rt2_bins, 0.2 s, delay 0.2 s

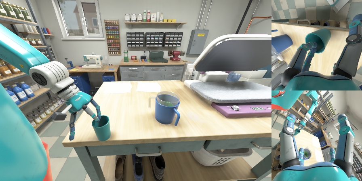R 394 -54 1359, -35 93 -7, 93 36 10, 126, tips 0 -73 123, 72 0 123, 0 72 123, -72 0 123. L 238 366 1004, 32 -35 -88, -94 -4 -33, 90, tips 0 95 109, 8 0 124, 0 -9 124, -93 0 112. Camera 144 61 1278, 66 59 -46, 67 -74 0

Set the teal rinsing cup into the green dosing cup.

0 128 128 128 128 128 128 0 128 128 128 128 128 128 128 128 128 128 128 128 128 128 118 128 128 128 76 128 128 128 128 128 128 128 128 128 128 128 128
